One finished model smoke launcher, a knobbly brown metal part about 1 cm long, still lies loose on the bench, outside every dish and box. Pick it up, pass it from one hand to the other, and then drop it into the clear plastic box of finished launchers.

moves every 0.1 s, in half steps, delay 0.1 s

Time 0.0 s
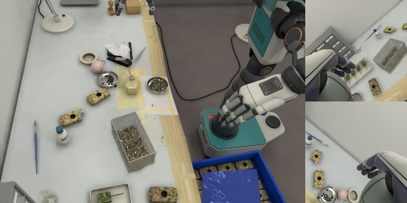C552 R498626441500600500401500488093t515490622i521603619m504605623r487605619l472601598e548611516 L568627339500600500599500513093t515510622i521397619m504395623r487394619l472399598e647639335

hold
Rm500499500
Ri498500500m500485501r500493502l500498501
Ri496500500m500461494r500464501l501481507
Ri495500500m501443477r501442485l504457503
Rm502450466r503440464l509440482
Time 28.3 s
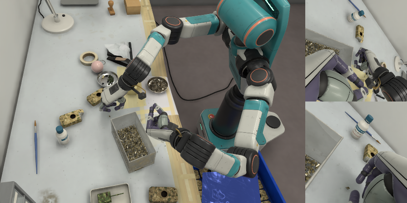C552 R478715399500600500404500471001t517533604i518563605m507536587r492531578l482532570e539675480 L517667369491504600570429509000t522460622i521446621m506471583r492475578l481472575e597704341

R498524498
R500510500
hold
R502500500
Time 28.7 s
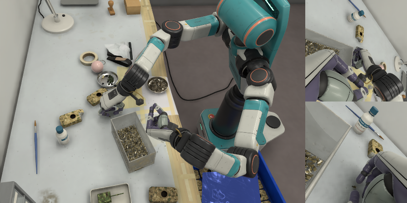C552 R478720398500600500404500472001t517533604i518563605m507536587r492531578l482532570e539677479 L517667369491504600570429509000t522460622i521446621m506471583r492475578l481472575e597704341

hold
hold
R498504502
R496510504
R496512502
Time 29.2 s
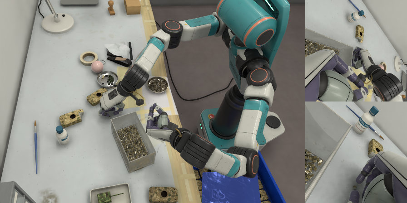C552 R477720398500600500404500472001t517533604i518563605m507536587r492531578l482532570e539678479 L517667369491504600570429509000t522460622i521446621m506471583r492475578l481472575e597704341

R496510502
R498508500
R500506502
hold
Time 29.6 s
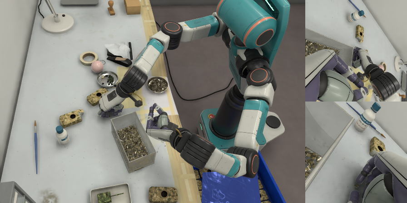C552 R476723398500600500404500472001t517533604i518563604m507536587r492531578l482532570e538679479 L517667369491504600570429509000t522460622i521446621m506471583r492475578l481472575e597704341

hold
Rt500501500i500499500
Rt500504500i500496500
Rt500504500
Rt500504500i500496500
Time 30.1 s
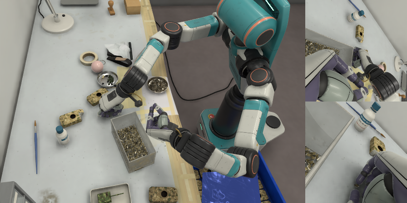C552 R476723399500600500404500472000t517536604i519559604m507536587r492531578l482532570e538679480 L517667369491504600570429509000t522460622i521446621m506471583r492475578l481472575e597704341

Ri500496499
Rt500502500i500496499
Ri501496499
R500500500t500502500i500497499
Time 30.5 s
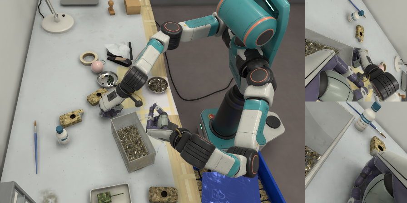C552 R477723399500600500404500472000t517539604i519555603m507536587r492531578l482532570e538679480 L517667369491504600570429509000t522460622i521446621m506471583r492475578l481472575e597704341

Rt500503500
Rt500499500
Rt501501498i501497498m500499498r500500497l501500499
Rt501502498i501496498m500498496r500499496l501499496
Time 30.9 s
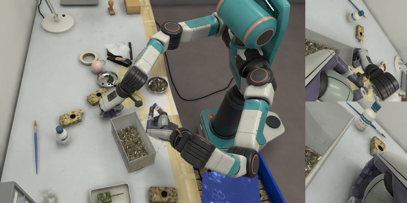C552 R477723399500600500404500472000t517539603i520554602m507536586r492531578l482532570e538679479 L517667369491504600570429509000t522460622i521446621m506471583r492475578l481472575e597704341

Rm500498496r500499496
Rt500503499m500498496r500499496l501499496
R500494500m500498496r500499496l501499496
R500488500m500498496r500499496
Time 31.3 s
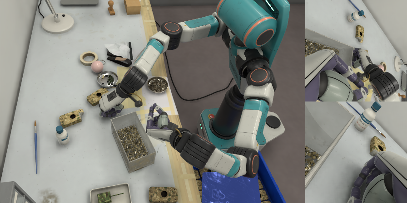C552 R476723399500600500404500472000t518539604i520552602m507533581r492530573l483531564e538679479 L517667369491504600570429509000t522460622i521446621m506471583r492475578l481472575e597704341

R500480500m500499496r500499496l501500498
R502476500t500504498r500499496l501501498
R502472500m500501498r500500497
R500470500l500501500e504478498
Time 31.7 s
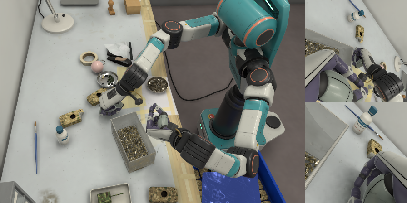C552 R477719398500600500404500472000t517539604i520552602m507532578r492529570l483531561e539677479 L517667369491504600570429509000t522460622i521446621m506471583r492475578l481472575e597704341

R500480502m500501499l500500501
hold
hold
hold
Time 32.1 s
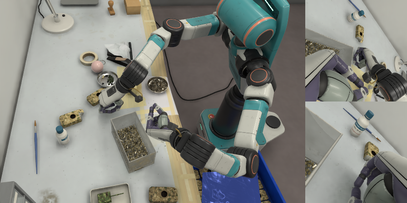C552 R476716399500600500404500472000t517540604i520552602m507533576r492529569l483531561e539674479 L517667369491504600570429509000t522460622i521446621m506471583r492475578l481472575e597704341

Lt497508500i500492502
hold
Ri500499500l501500501
hold
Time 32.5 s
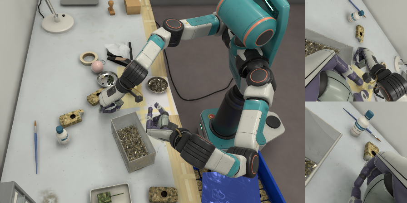C552 R476716399500600500404500472000t517540604i520552602m507533576r492529569l483531561e539674479 L517667369491504600570429509000t519467622i521438623m506472583r492475578l481472575e597704341

Li500499500
hold
hold
hold
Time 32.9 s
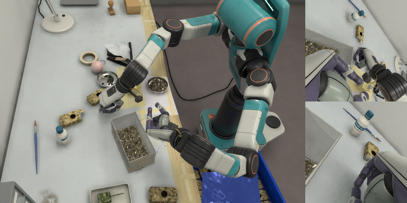C552 R476716399500600500404500472000t517540604i520552602m507533576r492529569l483531561e539674479 L517667369491504600570429509000t519468622i521438623m506472583r492475578l481472575e597704341

hold
R502490500497500508500
R504482500497500514500
R506476502496498522500
R508474501494496528500
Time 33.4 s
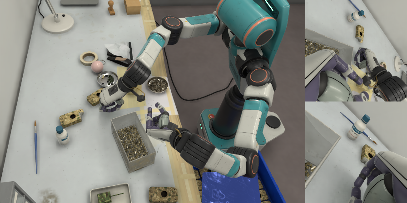C552 R477713399490600498405490471000t517540604i520552602m507533576r492529569l483531561e537673483 L517667369491504600570429509000t519468622i521438623m506472583r492475578l481472575e597704341

R512472503490494531500
R516470505487492535500
R520466505485490535500
R522466506482488531500
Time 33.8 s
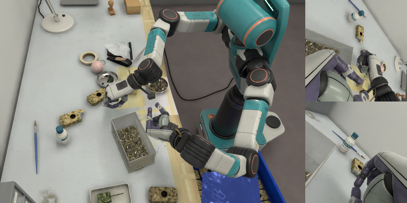C552 R479706399466593488412464468000t517540604i520552602m507533576r492529569l483531561e534670494 L517667369491504600570429509000t519468622i521438623m506472583r492475578l481472575e597704341

R524466506480484527500e490492555
R524468508478482522500
R525466508477478518500
R525468510475474512500
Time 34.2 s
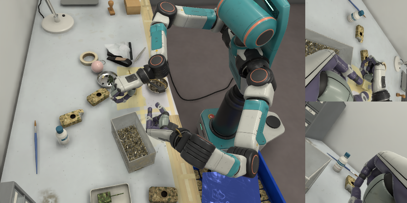C552 R484698400453582468425443465000t517540604i520552602m507533576r492529569l483531561e532670507 L517667369491504600570429509000t519468622i521438623m506472583r492475578l481472575e597704341

R525470510473472506500
R523472510474472502500 L500498502
R521474510476470498500 L497502508
R519476509478468494500e500516550 L491508515
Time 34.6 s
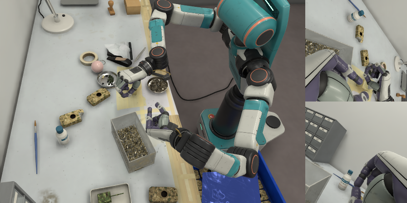C552 R489692401461573444435435462000t517540604i520552602m507533576r492529569l483531561e530676520 L517667370491504600570429509000t519468622i521438623m506472583r492475578l481472575e596704342

R520478507479468490500e503512544 L486514523
R518478507479468488500 L484516529
R516480507481470487500 L484516533
R514484507481470485500 L481520535
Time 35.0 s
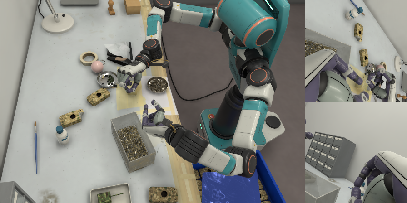C552 R494687402482565426439434457000t517540604i520552602m507533576r492529569l483531561e531678529 L513671376491504600570429509000t519468622i521438623m506472583r492475578l481472575e595707343

R514486505483468485500 L481518537
R514486505483468485500 L483516539
R514484503483468483500 L485516541
R512488503485470481500 L485514541
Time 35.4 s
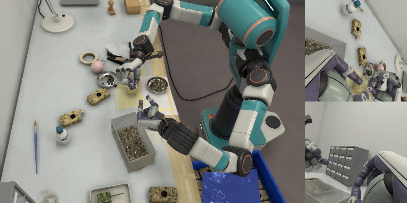C552 R497684402505557418442435451000t517540604i520552602m507533576r492529569l483531561e532677531 L510674383491504600570429509000t519468622i521438623m506472583r492475578l481472575e593710345

R512486505487470481500 L487512541
R512488505487470481500 L487510541
R512490503489472483500 L489508539
R510494501491476485500 L493506536
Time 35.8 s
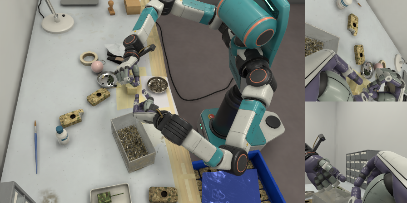C552 R501681403534545417445438444000t517540604i520552602m507533576r492529569l483531561e532667528 L506677393491504600570429509000t519468622i521438623m506472583r492475578l481472575e590713348

R508492501493480487500 L498504528
R506496500495484490500 L498500522
R504496500494490494500 L499498514
R502498500496494496500 L499498508
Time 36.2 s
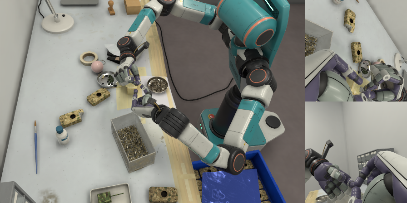C552 R502680403547538420447440440000t517540604i520552602m507533576r492529569l483531561e532667524 L505678398491504600570429509000t519468622i521438623m506472583r492475578l481472575e589714349

R502498500
hold
hold
hold
L499504510498498500500i500499500
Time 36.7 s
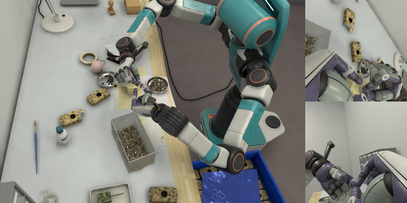C552 R502680403548537420447440440000t517540604i520552602m507533576r492529569l483531561e532667524 L505678398491504600570429509000t519468622i521438623m506472583r492475578l481472575e589714349

L497508518496496500500
L497508520496496500500
L497504516498496500500
L499500512
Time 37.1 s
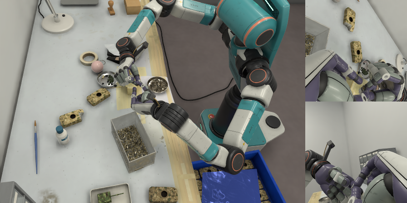C552 R502680403548537420447440440000t517540604i520552602m507533576r492529569l483531561e532667524 L504680402488506599570429513000t519468622i521437623m506472583r492475578l481472575e588715349

L499500508
hold
hold
hold
L502498500496498500500
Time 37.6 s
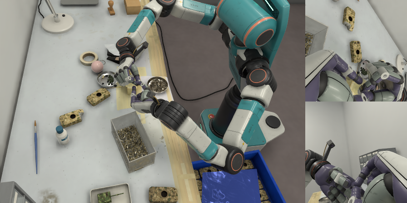C552 R502680403548537420447440440000t517540604i520552602m507533576r492529569l483531561e532667524 L504680403488506599570429513000t519468622i521437623m506472583r492475578l481472575e588715349

L502498500496496500500
hold
hold
L500498500498500504500
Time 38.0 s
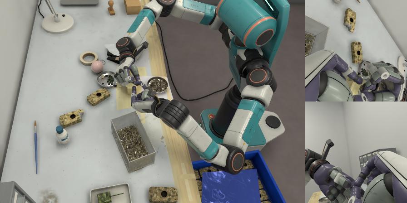C552 R502680403548537420447440440000t517540604i520552602m507533576r492529569l483531561e532667524 L504680403486508599569429515000t519468622i521437623m506472583r492475578l481472575e588714349

L500498500497500508500
hold
hold
hold
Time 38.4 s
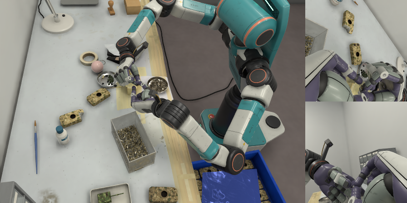C552 R502680403548537420447440440000t517540604i520553602m507533576r492529569l483531561e532667524 L504680403486509599572432516000t519468622i521437623m506472583r492475578l481472575e589715349

Lt499499501i500502500
hold
Li500502500
Lt500497500i500502500
Li500502500
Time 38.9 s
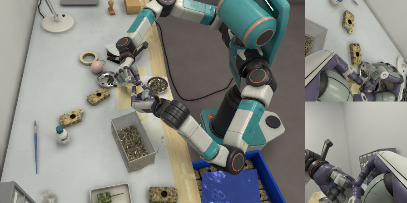C552 R502680403548537420447440440000t517540604i520553603m507533576r492529569l483531561e532667524 L504680403486509599571432516000t518465623i521440622m506471583r492475578l481472575e589715349

Lt500496500i500502500
Lt500496500i500502500
Lt500496499i500502499
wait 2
Lt500497499
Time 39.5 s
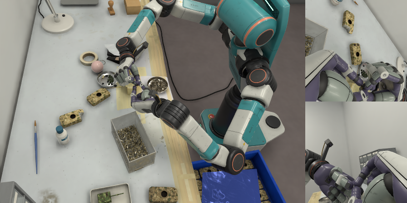C552 R502680403548537420447440440000t517540604i520553603m507533576r492529569l483531561e532667524 L504680403486509599571432516000t519464623i521441622m506471583r492475578l481472575e589715349

Li500501500
hold
hold
hold
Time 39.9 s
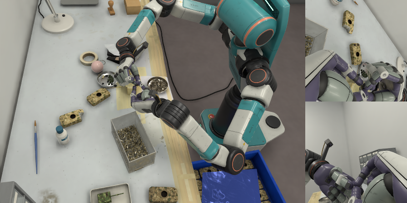C552 R502680403548537420447440440000t517540604i520553603m507533576r492529569l483531561e532667524 L504680403486509599571432516000t519464623i521440622m506471583r492475578l481472575e589715349

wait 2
Lt502502500i500499500
Lt502501500
Lt502501500
Lt500501500i500498501
Lt499501500i500501500
Li500501500
Lt498501499i500499500
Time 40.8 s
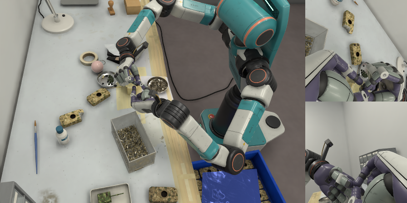C552 R502680403548537420447440440000t517540604i520553603m507533576r492529569l483531561e532667524 L504680403486509599571432516000t520466623i521439622m506471583r492475578l481472575e589715349

Li500499500
Lt499501500
Lt500502500i500501500
hold
Lt500501500
Li500498500
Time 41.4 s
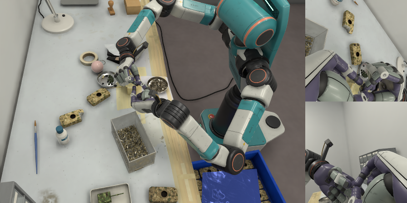C552 R502680403548537420447440440000t517540604i520553603m507533576r492529569l483531561e532667524 L504680403486509599571432516000t519468622i521439622m506472583r492475578l481472575e589715349

R500498500498498500500 L500498500502502500500i500498500
R500498500496496500500 L500498500504506500500i500499500
R500498500494494500500 L498498500506508502500i500501500
R502496500494492502500 L500496500508508503500i500501500
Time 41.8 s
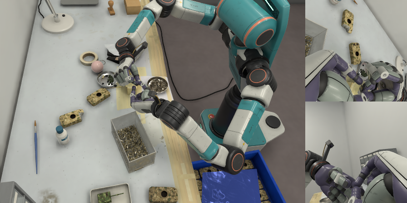C552 R502680403549536421448439440000t517540604i520553603m507533576r492529569l483531561e532668523 L504680403489507599572432513000t519468622i521438622m506472583r492475578l481472575e588715350

R502494500494492502500 L500496500508506503500
R502496498494494500500 L500498500506506502500i500501500
R500498500 L500498500504506500500
R500498500498498500500 L500498500502504500500i500499500
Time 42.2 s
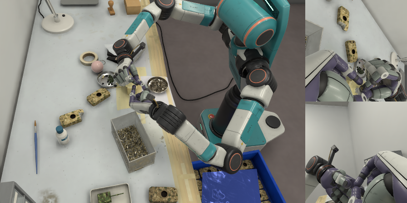C552 R503679403553532422451436440000t517540604i520553603m507533576r492529569l483531561e531670521 L504679403494502600574433506000t519468622i521439622m506472583r492475578l481472575e587717351

Li500499500
Li500498500
Rt502504497 Li500501500
Li500501500
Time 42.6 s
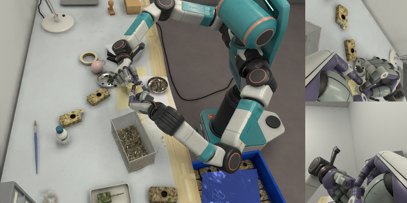C552 R503679403554532422452436440000t517540604i520553603m507533576r492529569l483531561e531670521 L504679403495501600574433505000t519468622i521438622m506472583r492475578l481472575e587717351

hold
L502500500502502500500i500499500
hold
hold
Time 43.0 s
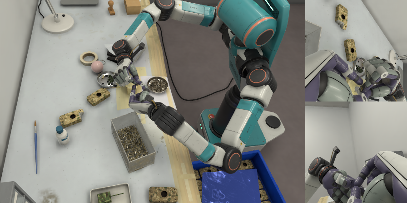C552 R503679403554532422452436440000t518540604i520553603m507533576r492529569l483531561e531670521 L504679403496500600574433504000t519468622i521438623m506472583r492475578l481472575e587717351

Li500499500
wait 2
L502498500500498500500i500499500
L502498500498498500500
L502498500498498500500
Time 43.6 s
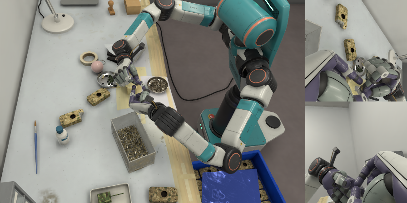C552 R503679403554532422452436440000t518540604i520553603m507533576r492529569l483531561e531670521 L504679403495501600574433504000t519468622i521437623m506472583r492475578l481472575e587717351

L500498500
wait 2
Lt499499501i500501500
Lt499499500i500502500
Lt499498500
Lt500497500i500502500
Lt500497500i500502500
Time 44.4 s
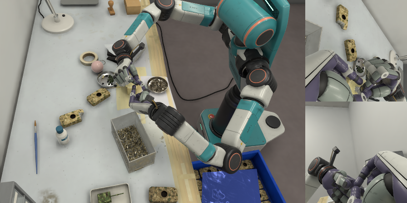C552 R503679403554532422452436440000t518540604i520553603m507533576r492529569l483531561e531670521 L504679403494501600574433505000t518466623i521440622m506471583r492475578l481472575e587717351

Lt500497500i500502500
Lt500497499i500502500
Lt500497500i500502500
Rt500503498 Lt500497500i500502500
Lt500497499
Li500502499
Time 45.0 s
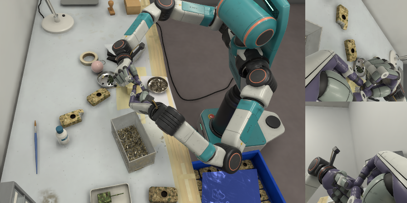C552 R503679403554532422452436440000t518540604i520553603m507533576r492529569l483531561e531670521 L504679403494501600574433505000t519464623i521442622m506471583r492475578l481472575e587717351

Lt501497499
hold
Li500501500
Lt500497499
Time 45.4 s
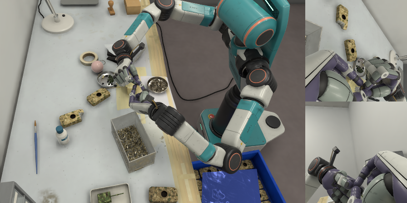C552 R503679403554532422452436440000t518540604i520553603m507533576r492529569l483531561e531670521 L504679403494501600574433505000t519464623i521442622m506471583r492475578l481472575e587717351

hold
hold
Rl500500501
Rt500501500i500499500r500500499
Rt500499500i500501500r500500501l501500500
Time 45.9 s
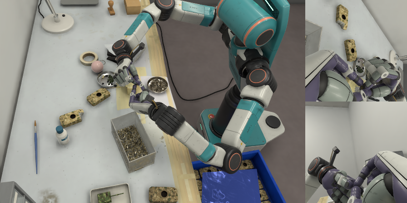C552 R502679403554532422452436440000t518540604i520553603m507533576r492529569l483531561e531670521 L504679403494501600574433505000t519464623i521441622m506471583r492475578l481472575e587717351

Rr500500501l501500500
Rt500496500i499505501m500501503r500501503l500500502
Rt500493501i499508502r499501503l499501506
Rt500493500i499508502m500502507r499501503
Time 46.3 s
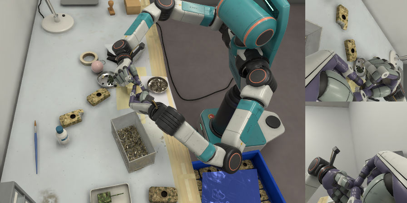C552 R503679403554532422452436440000t518537604i519556603m507534578r492530571l483531562e531670521 L504679403494501600574433505000t519463622i521441622m506471583r492475578l481472575e587717351

Rt500496500i499505501m500502507r499501503l500501505
Rt500500499m500501505r500501503l500501504
Rt500501500m499501503r500501503
Rr500500502
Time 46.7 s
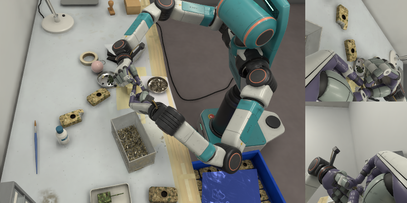C552 R503679403554532422452436440001t518533604i518563605m507536585r491531577l482532569e531670521 L504679403494501600574433505000t519463622i521441622m506471583r492475578l481472575e587717351

Rm500501502l500501502
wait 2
R498496504
R495494510
R491490515
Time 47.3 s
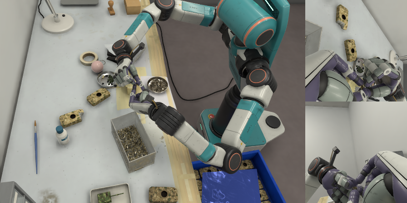C552 R502679404554532422452436440001t518533604i518563605m507536587r491531578l482533570e531670521 L504679403494501600574433505000t519463622i521441622m506471583r492475578l481472575e587717351

R489488519 L502498498
R480484529 L501496490498500500500
R473478540 L501496482494498500500
R466472552 L502496474486496497500
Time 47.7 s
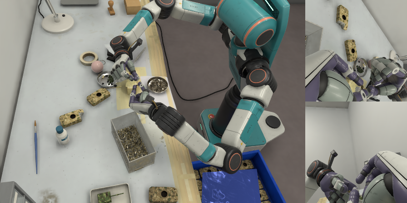C552 R498676409554532422451436441001t518533604i518563605m507536587r491531578l482533570e532668524 L504679401494502600574433506000t519463622i521441622m506471583r492475578l481472575e587716350

R464468558 L500496466478494496500
R468472550 L497496460472494496500
R475480536 L497500454468492496500
R484486525 L497502452468492494500
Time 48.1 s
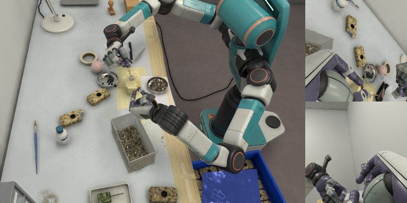C552 R491670420554532422452436440001t518533604i518563605m507536587r491531578l482533570e533665527 L503679393490519598571433521000t519463622i521441622m506471583r492475578l481472575e587708347

R491490515 L497504454468492494500
L495508454466490494500
R500498502 L495512454466490494500
L495514456466492494500
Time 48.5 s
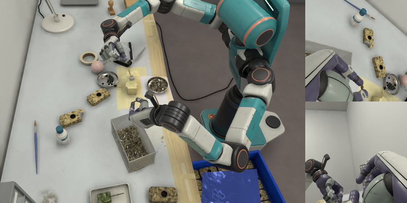C552 R489668423554532422452436440001t518533604i518563605m507536587r491531578l482533570e533665528 L502682382485543589566437542000t519463622i521441622m506471583r492475578l481472575e587700345

L495518460466492494500
L497520462466490496500
L496524466466490496500
L496532472468492494500
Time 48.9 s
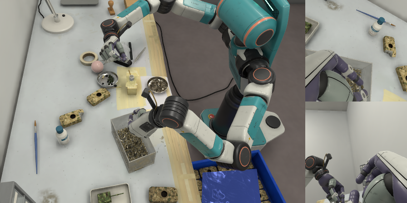C552 R489668423554532422452436440001t518533604i518563605m507536587r491531578l482533570e533665528 L501687372482565574559447560000t519463622i521441622m506471583r492475578l481472575e587696344

L496536478468492494500
L497536484474494496500
L499532490480494497500
L500528494
